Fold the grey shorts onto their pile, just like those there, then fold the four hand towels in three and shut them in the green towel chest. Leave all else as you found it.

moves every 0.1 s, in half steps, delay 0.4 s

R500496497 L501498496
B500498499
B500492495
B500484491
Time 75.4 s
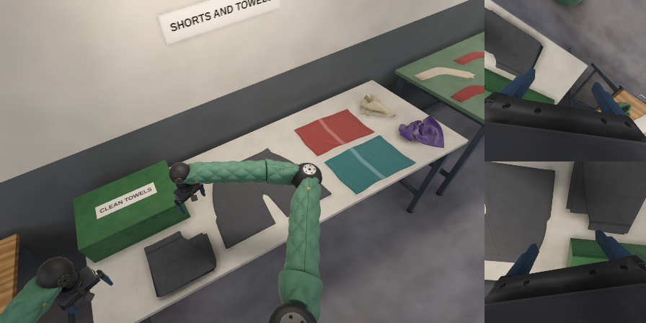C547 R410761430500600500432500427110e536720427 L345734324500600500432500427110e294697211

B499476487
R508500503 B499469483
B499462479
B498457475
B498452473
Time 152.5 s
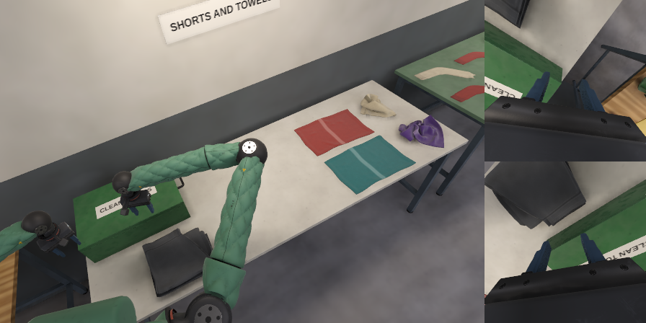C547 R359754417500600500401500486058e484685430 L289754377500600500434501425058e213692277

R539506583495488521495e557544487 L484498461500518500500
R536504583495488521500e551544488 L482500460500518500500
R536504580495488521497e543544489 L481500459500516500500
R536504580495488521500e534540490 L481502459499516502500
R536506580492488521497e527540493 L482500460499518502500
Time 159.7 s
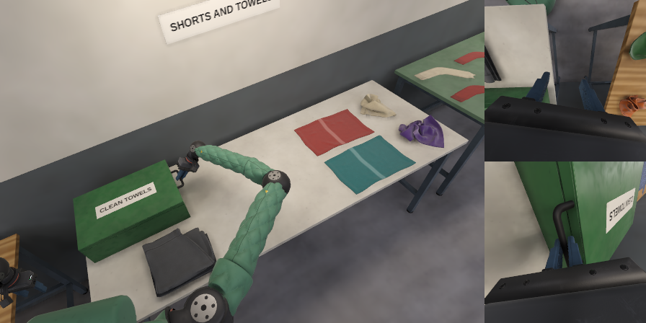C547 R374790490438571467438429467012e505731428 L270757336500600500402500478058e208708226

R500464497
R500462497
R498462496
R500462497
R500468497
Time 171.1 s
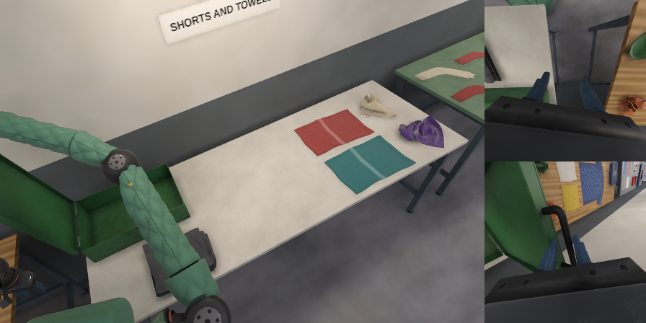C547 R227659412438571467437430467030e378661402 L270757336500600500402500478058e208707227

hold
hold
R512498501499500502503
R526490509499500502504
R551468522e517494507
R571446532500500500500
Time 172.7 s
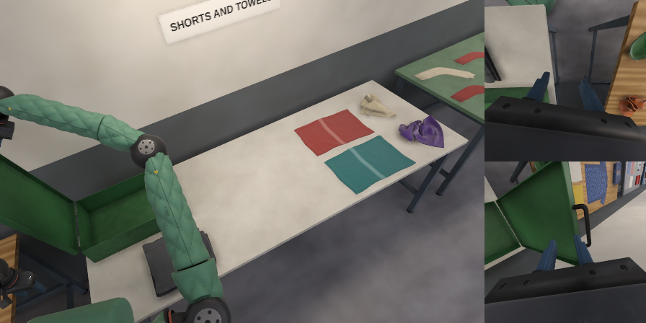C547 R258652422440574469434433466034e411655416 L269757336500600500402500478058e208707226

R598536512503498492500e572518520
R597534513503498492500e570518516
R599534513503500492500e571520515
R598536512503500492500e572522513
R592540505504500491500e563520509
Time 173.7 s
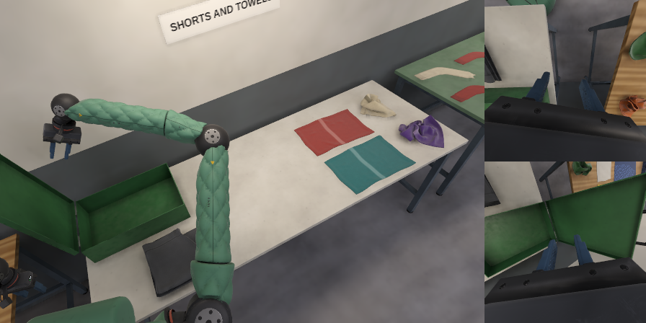C547 R309674429450583474427444462034e460662425 L270757336500600500402500478058e208708226

R583568491509500484500e546518499
R583568491507500483500e544518497
R581568490509500481500e541516498
R580566489509500481500e540518497
R580566489507500483500e540520497
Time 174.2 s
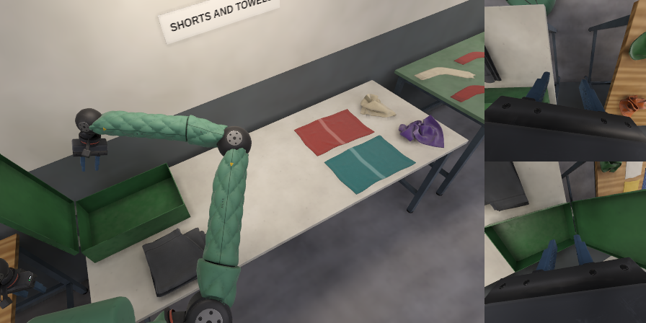C547 R330692427463591481420458457034e477666424 L270757336500600500402500478058e208708226

R579564490509500484500e541520495
R581566490509500484500e541520495
R584568490507500483500e539522494
R583568491507500483500e539524494
R581566490507500483500e536526494
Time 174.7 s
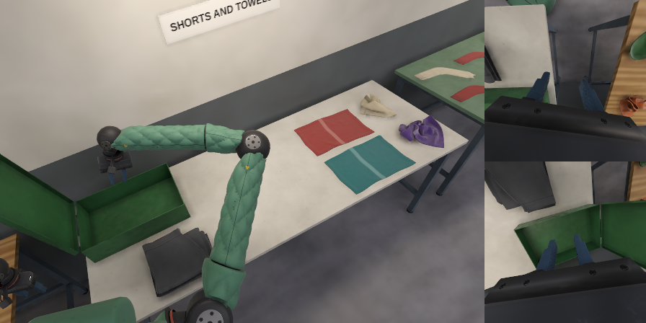C547 R349709425476596487415473455034e488669422 L270757336500600500402500478058e208708226

R579564490507498483500e535524493
R574562490509500484500e532522494
R557546492507500487500
R538526495503500492500
R518512499501500496500
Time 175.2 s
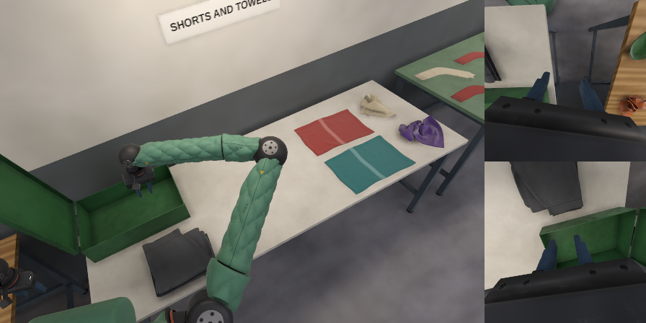C547 R373730422492600496412491454034e505676418 L270757336500600500402500478058e208708226

R507502497
hold
hold
hold
hold
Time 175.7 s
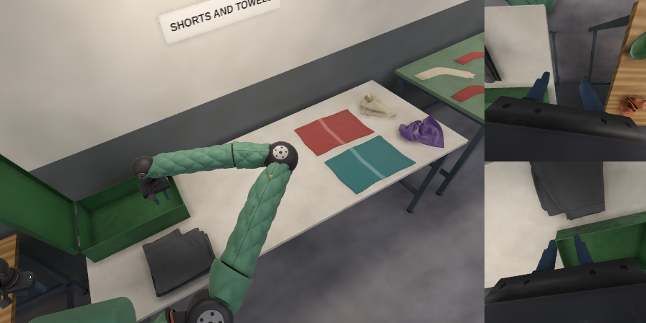C547 R384739421500600499412500453034e510679417 L270757336500600500402500478058e208708226

R501498498
hold
R501498498
hold
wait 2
B500498500
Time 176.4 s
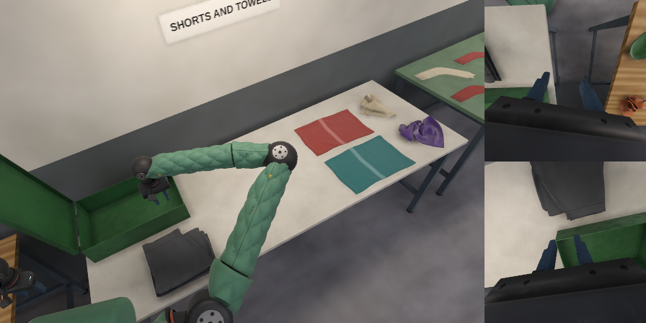C547 R383739421500600499412500453034e509679417 L270757336500600500402500478058e208708226

B500495499
B501492498
B501488498
B500484497
B500480497
B501476496
B501473495
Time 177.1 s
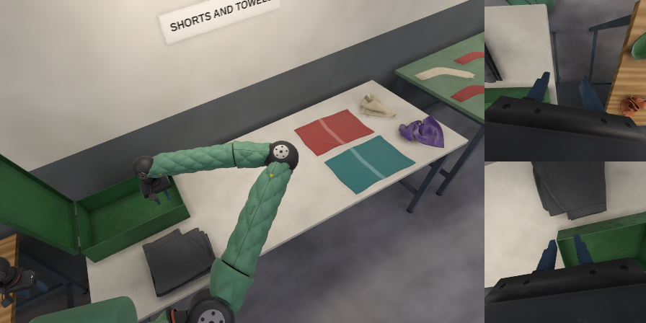C547 R386739422500600500411500454034e513679418 L272757337500600500402500478058e211707229

B500470494
B500467494
B501463494
B501459493
B501457492
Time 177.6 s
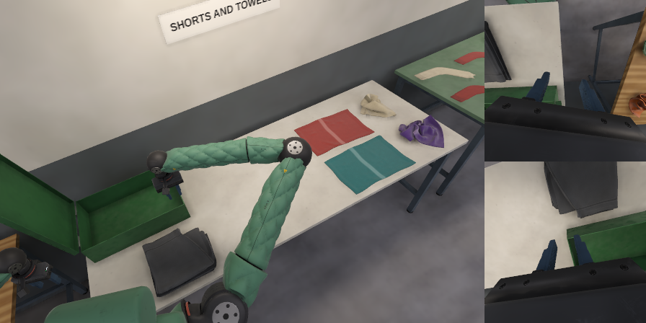C547 R399739429500600499411500455034e528679423 L284757346500600500402500480058e222707238

B501455491
B501450491
B500448491
B500446490
B501444490
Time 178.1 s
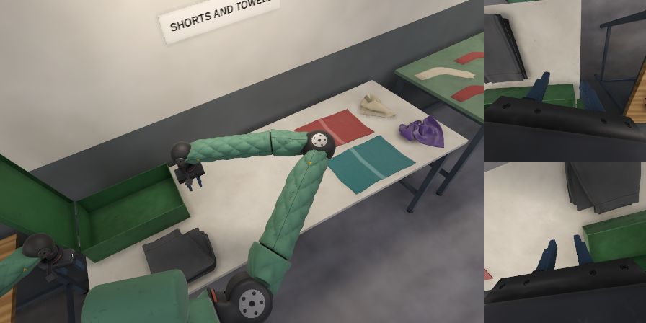C547 R420739438500600499410500457034e546679429 L303757357500600500402500482058e237707251

B501442490
B501439489
B501438489
B501436488
B501435488
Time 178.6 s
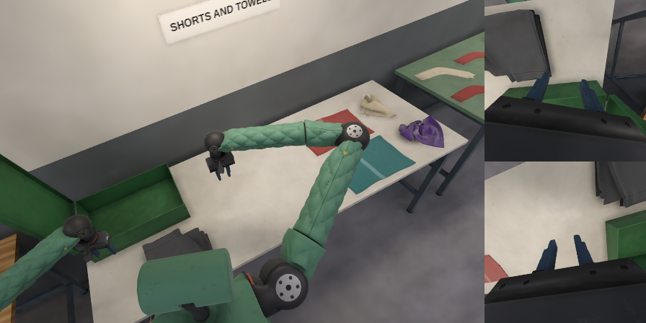C547 R455739452500600499408500461034e584679439 L335757376500600500401500486058e268708274

B501433488
B501434488
B501431487
B501431488
B501430488
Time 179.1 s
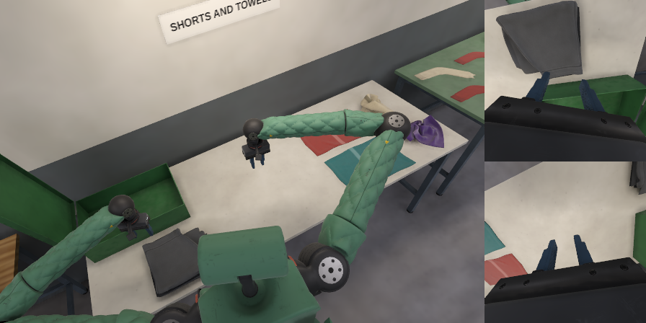C547 R493739466500600499406500465034e622679447 L370757395500600500400500490058e299708296

B501429487
B501430487
B501429487
B500431488
B500430487
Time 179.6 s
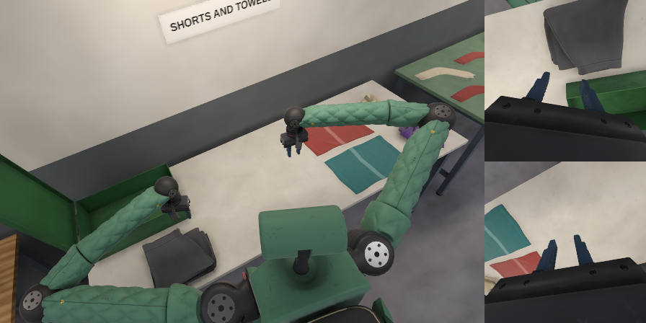C547 R536739479500600499405500469034e664679454 L409757414500600500400500495058e334708319

B501433488
B501431488
B501434488
B501435488
B501437489
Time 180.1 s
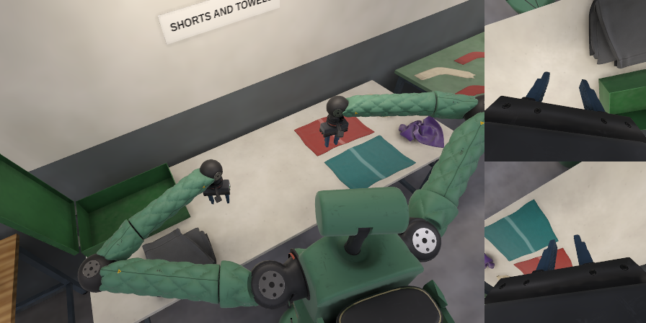C547 R580739490500600499404500474034e706679459 L450757431500600500400500500058e370708340

B501438489
B501441489
B501443490
B501443490
B501446490
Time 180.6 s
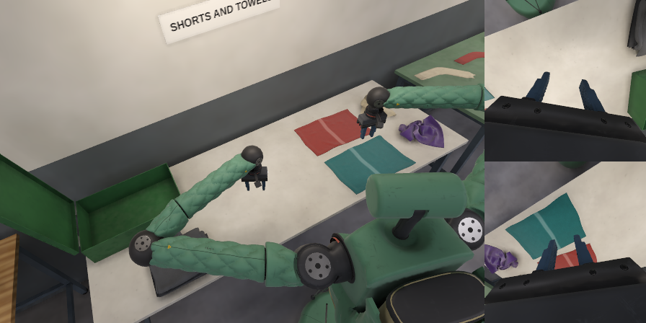C547 R621739499500600499402500478034e746679462 L489757446500600500400500504058e405708357

B500449491
B500451491
B501454492
B501457492
B501460493
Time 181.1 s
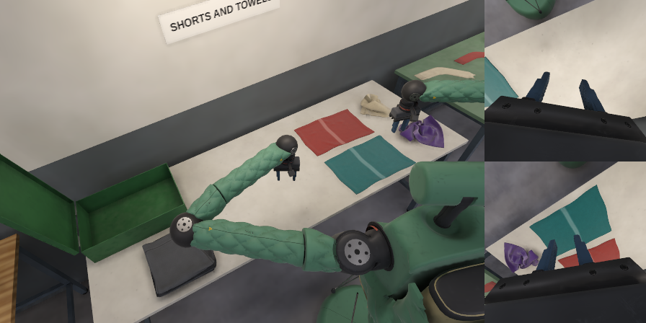C547 R657739505500600499402500482034e779679463 L523757457500600500400500508058e434708371

B501463493
B500467494
B500470495
B501473495
B501478496
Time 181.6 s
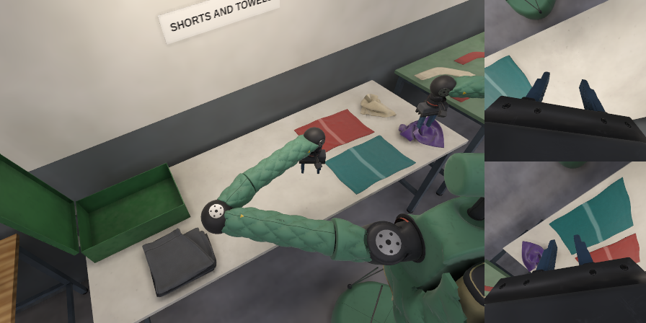C547 R682739508500600499401500484034e800679464 L547757464500600500401500511058e453708380

B500481497
B500484497
B500488498
B500491498
hold
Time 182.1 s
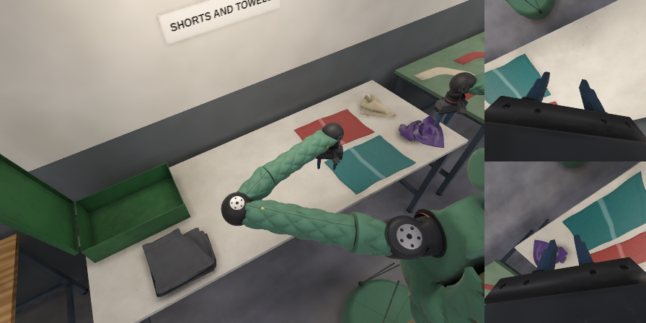C547 R701739510500600499401500486034e818679463 L565757468500600500401500512058e469708386

hold
hold
R487506493 L499504504500498500500
R478516489500498500500 L505512514500496500500
R457534484500494500500 L512524528500492500500
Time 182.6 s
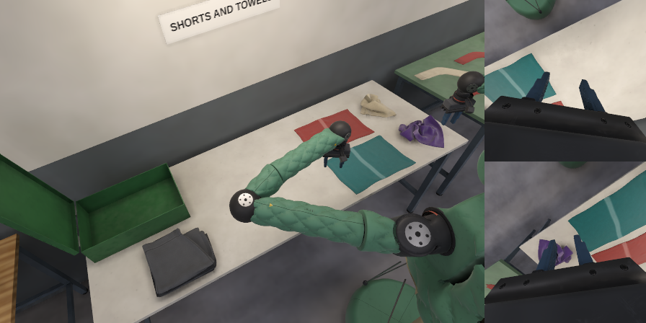C547 R708739510500600499401500487034e824679463 L572757470500600500401500513058e475708389

R438548480500492500500e446498554 L514534542500488500496
R428554477500492500500e438494559 L512540548500486500500
R426556473502492501500e435500559 L512542548502486501495
R427554472502492501500e435506559 L513540544502486501500
R428554470502492501500e431512561 L513538544503486500500
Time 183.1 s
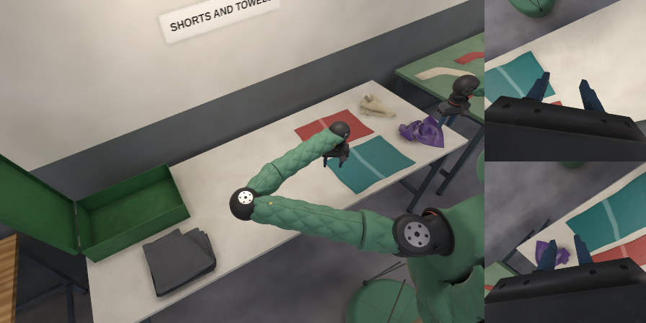C547 R700745508500600499401500484034e818678470 L572761475500600500400500509058e477708395

R430552471499492502500e425512559 L514538545503486500500
R428554473499492502500e420512558 L516540546500486500496
R429554475502492501500e419516557 L516540546500486500500
R429556475502492501500e417522556 L513540547502486501497
R430554474499492502500e418526552 L513538547503486500500
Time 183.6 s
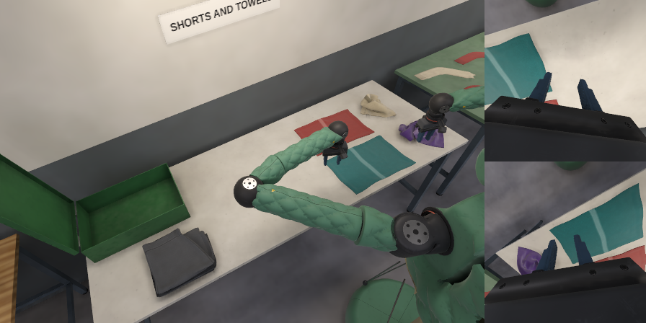C547 R682759502501600500403501478034e804678481 L575772487500600500400500497052e480708405

R428554473499492502500e412528550 L516538546501486498500
R428554473502492501500e411530547 L514538545500486500500
R429554475502492501500e409532543 L513540547502486501496
R429552475502492501500 L513540547502486501500
R428552473502492501500 L514540545502486501497
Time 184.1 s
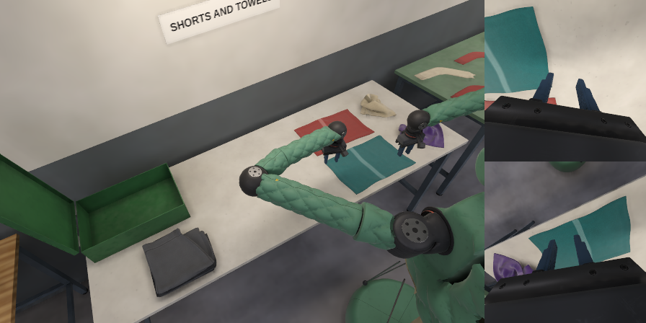C547 R662775496501600499405500470034e782681496 L578784500500600500401500483045e484710418

R428554473500492503500 L516538546502486501500
R428556473499492502500e407544529 L515538548501486498500e531514552
R430552477500492500500 L513538547501486498500
R427552474502492501500 L513538547502486501495
R428554473502492501500 L514540545502486501500
